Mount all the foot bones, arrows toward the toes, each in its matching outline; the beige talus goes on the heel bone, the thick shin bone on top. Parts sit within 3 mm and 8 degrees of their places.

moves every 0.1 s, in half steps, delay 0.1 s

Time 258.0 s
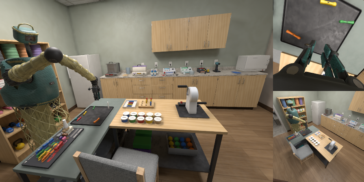C519 R378624573500600500509500600029e347496481

R548526588499498498500
R545540583501498497500
R540552572
R529560550501498497500
R519558529
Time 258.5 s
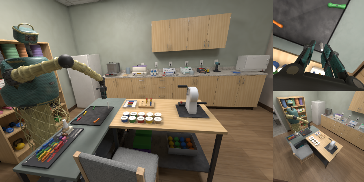C519 R391633596499600499507501600029e353510503

R511546513
R504532503
R501520497
R499512498
hold
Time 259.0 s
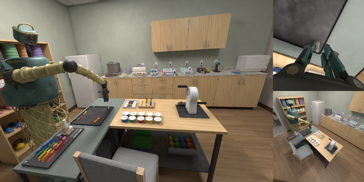C519 R393644600500600500506500600029e355520509

hold
hold
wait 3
R499500498
hold
hold
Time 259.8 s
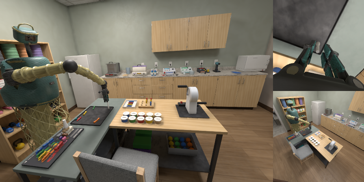C519 R393645600500600500506500600029e355520509

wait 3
R512502501
R521506501
R516522501
R506536499
R498538501
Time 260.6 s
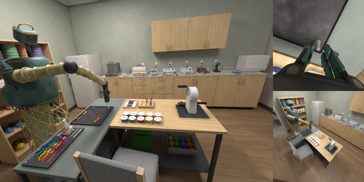C519 R397647600500600500506500600029e355523509

R498530501
R500522500
R500514500
R500506500
hold
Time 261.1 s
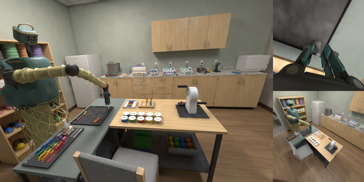C519 R397655600500600500506500600029e355528511

R500500500500500500471
hold
hold
hold
hold
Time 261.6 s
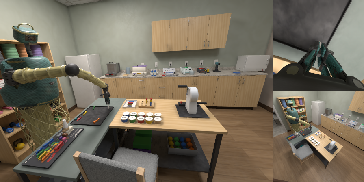C519 R397655600500600500506500600007e355528511

hold
R500496500
R498488501
R497478499
R499470498
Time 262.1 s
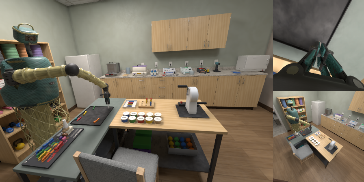C519 R397654600500600500506500600006e355527511

R500466500
R501470502
R501480502
R498490501
hold
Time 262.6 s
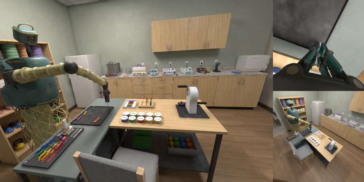C519 R397647600500600500506500600006e355522509

R500500500
hold
R500498500
R499484498
R498464496
R493440490
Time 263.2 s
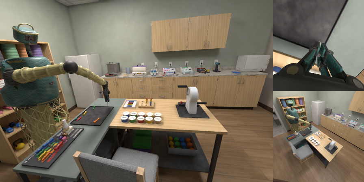C519 R396645600500600500506500600006e355521509

R486424480
R471424459
R458436438501502502500
R449460423
R442482415499502503500
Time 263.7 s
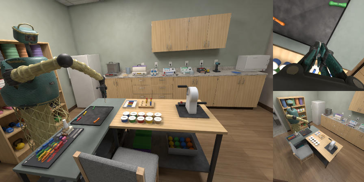C519 R390627591501600500507500600006e352505497

R439494412e477456431
R439500412499502503500
R439500412
R440500409498502501500
R440502409498504501500
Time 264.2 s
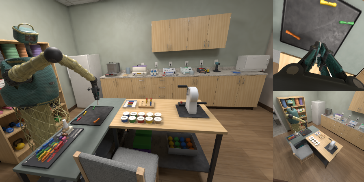C519 R374624568500600500508500600006e345494476

R439500412
R439500412
R438500410499502503500
R438502410
R441500411500502500500
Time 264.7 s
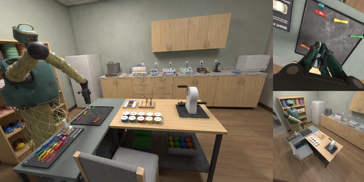C519 R356625543500600500511500599006e335486456

R439500412
R439500412498502501500
R441500411498504501500
R441500411
R438500410e433498422
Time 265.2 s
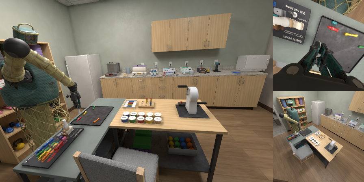C519 R339625518501600501513499599006e320482435

R438500410498502501500e425502416
R441502411e420504419
R441506411498502501500
R443516416496504502500
R451528428
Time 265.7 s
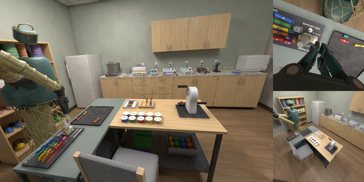C519 R322625494501600501515499599006e298483412

R466536450
R481538471
R494530487
R498520496
R500508500500500500500
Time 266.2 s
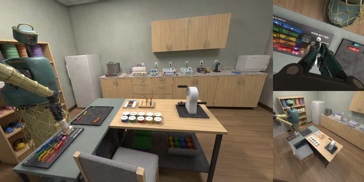C519 R314634482500600500516500599006e290489403

hold
hold
R501500502
hold
hold
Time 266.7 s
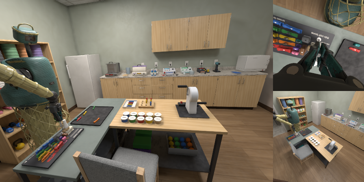C519 R314635482500600500516500599006e290490403

hold
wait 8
R499502503
R500504504
R500506504
R499506503
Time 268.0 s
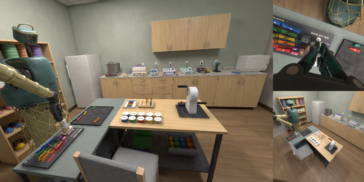C519 R314636482500600500516500599006e291491403

R500506500
R500506500
R500506500
R499506503
R499506503
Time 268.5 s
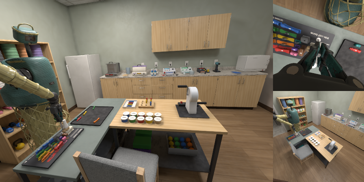C519 R314638482500600500516500599006e292492403

R500504500
R500506500
R500508500
R501510502
R499510503
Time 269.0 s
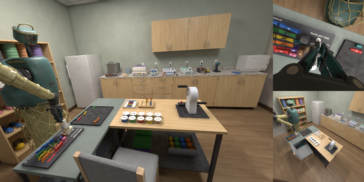C519 R314640482500600500516500599006e293494403

R499508503
hold
R500500500
hold
hold
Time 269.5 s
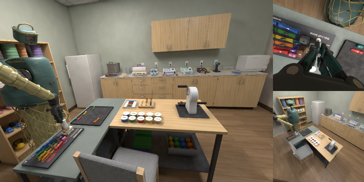C519 R314641483500600500516500599006e294495403

hold
hold
hold
R500500500500500500510
hold
hold
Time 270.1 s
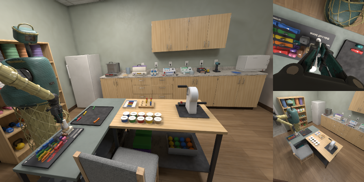C519 R314641482500600500516500599011e294495403

hold
R499490503
R499476503
R499460503
R502448504500498500500
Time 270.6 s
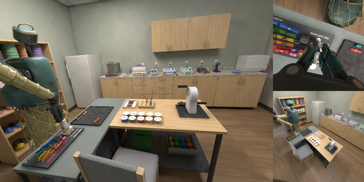C519 R314637483500600500516500599016e293493403

R502450513500492500500
R502462528500482500500
R506476539500474500500
R509484549500470500500
R507490555500466500500
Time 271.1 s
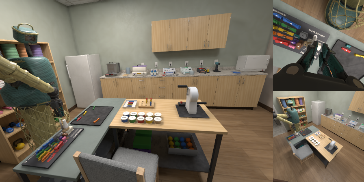C519 R315627489501600500500500600016e292482408

R508494556500464500500
R508496556501464502500
R508498556501464502500
R507498555500464500520
R507498555500464500500
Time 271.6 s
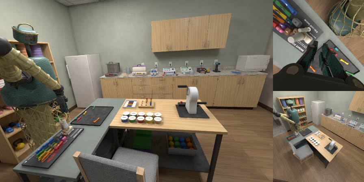C519 R317625504500600500467500594016e308478424

R507500555500464500500
R507500555502466499500e539500552
R508500556502466499500e536500551
R507500555500464500500e537496558
R507500555501464502500
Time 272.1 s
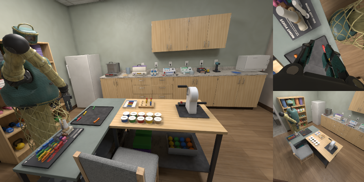C519 R319625519500600500437501578036e320476441

R508498556501464502500
R507502555500464500500
R507506555502464499500
R509514554502466499500
R509526554500466500500
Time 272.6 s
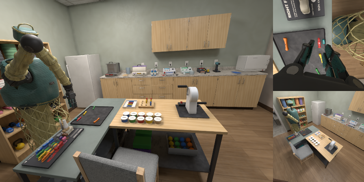C519 R322626535500600500414500551036e330475458

R507546555500466500500
R508566552502468499500
R505584542502472499500
R503594530500480500500
R503592519500488500500
